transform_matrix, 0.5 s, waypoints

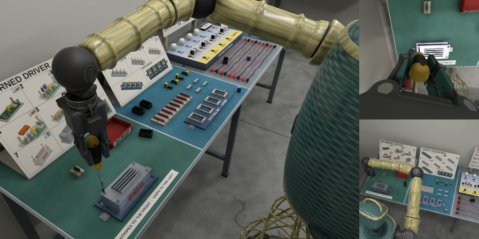R 616 311 221, 0 0 -100, -34 -94 0, 31. Base. Camera 197 647 726, 37 -69 -62, -87 -49 3
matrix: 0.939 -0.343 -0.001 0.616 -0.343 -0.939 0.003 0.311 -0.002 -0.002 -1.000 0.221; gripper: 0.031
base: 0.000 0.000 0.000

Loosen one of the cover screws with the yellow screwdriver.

matrix: 0.180 -0.984 -0.007 0.617 -0.984 -0.180 0.003 0.312 -0.004 0.006 -1.000 0.222; gripper: 0.025
